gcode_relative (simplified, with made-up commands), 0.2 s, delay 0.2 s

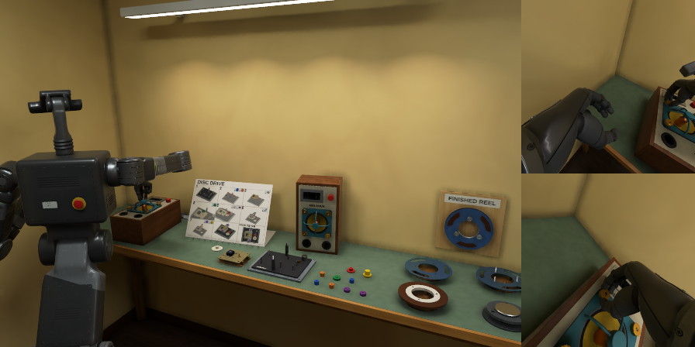R 557 -127 156, 0 0 -100, 98 -20 0, 14, tips 15 33 124, 24 61 125, 6 62 125, -10 42 56, -21 41 51. L 404 131 222, 25 -66 -71, -94 -35 0, 29, tips 15 -25 124, 24 -68 125, 6 -69 126, -10 -40 66, -21 -39 60. Base. Camera -1505 -610 836, 96 -7 -26, -8 -100 -2

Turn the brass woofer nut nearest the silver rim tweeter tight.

T1 G91 G1 X0.9 Y-0.1 Z0.0 A0.0 B-0.2 C-22.8 S0.1
T2 G91 G1 X-0.1 Y0.4 Z0.0 A0.0 B0.0 C0.0 S29.2
